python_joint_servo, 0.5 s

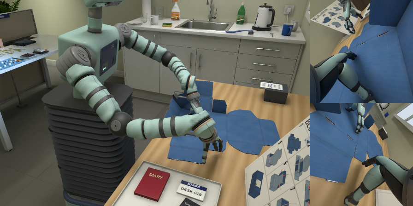R joints 52 28 -1 62 83 -99 -33, 632 -269 33, 10 -12 -99, 42 90 -7, 81, tips 13 -16 100, 17 92 103, 4 96 102. L joints 65 31 -64 86 64 -59 37, 547 -7 -2, 2 -1 -100, -68 73 -2, 81, tips 13 31 89, 18 -110 89, 3 -111 91. Torso joints 207. Base. Camera 615 -1030 658, -23 85 -48, 97 26 -1
right.servo_j([0.904, 0.495, -0.012, 1.090, 1.447, -1.736, -0.569])
right.gripper.move(0.081)
right.move_thumb(0.013, -0.016, 0.100)
right.move_index(0.017, 0.092, 0.103)
right.move_middle(0.004, 0.096, 0.102)
left.servo_j([1.129, 0.545, -1.110, 1.495, 1.123, -1.025, 0.653])
left.gripper.move(0.081)
left.move_thumb(0.013, 0.031, 0.089)
left.move_index(0.018, -0.110, 0.089)
left.move_middle(0.003, -0.111, 0.091)
torso.move(0.207)
base.move(0.000, 0.000, 0.000)

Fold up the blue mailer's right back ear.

right.servo_j([0.883, 0.472, -0.022, 1.070, 1.411, -1.680, -0.611])
right.move_index(0.018, 0.095, 0.101)
left.servo_j([1.130, 0.538, -1.118, 1.473, 1.139, -1.029, 0.644])
left.move_thumb(0.012, 0.029, 0.090)
left.move_middle(0.003, -0.098, 0.096)
